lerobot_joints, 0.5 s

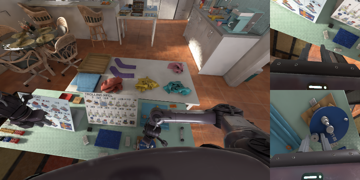R joints 39 42 -86 115 -73 -47 107, 252 -119 136, 0 0 -100, -73 68 0, 31. L joints 96 89 -104 108 -82 -3 -69, 370 451 323, 0 0 -100, 4 -100 0, 31. Torso joints 930. Base. Camera 129 -9 853, 60 -9 -79, -15 -99 0
{"right_j1.pos": 38.9, "right_j2.pos": 42.1, "right_j3.pos": -86.4, "right_j4.pos": 114.7, "right_j5.pos": -72.9, "right_j6.pos": -46.8, "right_j7.pos": 107.0, "right_grip.pos": 28, "left_j1.pos": 95.7, "left_j2.pos": 89.5, "left_j3.pos": -103.9, "left_j4.pos": 108.3, "left_j5.pos": -81.8, "left_j6.pos": -2.8, "left_j7.pos": -68.9, "left_grip.pos": 28, "t1.pos": 929.7, "forward.pos": 0.0, "left.pos": 0.0, "turn_left.pos": 0.0}

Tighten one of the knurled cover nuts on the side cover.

{"right_j1.pos": 47.5, "right_j2.pos": 41.3, "right_j3.pos": -96.4, "right_j4.pos": 115.2, "right_j5.pos": -68.7, "right_j6.pos": -43.3, "right_j7.pos": 45.8, "right_grip.pos": 28, "left_j1.pos": 95.6, "left_j2.pos": 89.5, "left_j3.pos": -104.0, "left_j4.pos": 108.3, "left_j5.pos": -81.8, "left_j6.pos": -2.8, "left_j7.pos": -68.9, "left_grip.pos": 28, "t1.pos": 929.8, "forward.pos": -0.1, "left.pos": 0.0, "turn_left.pos": 0.0}
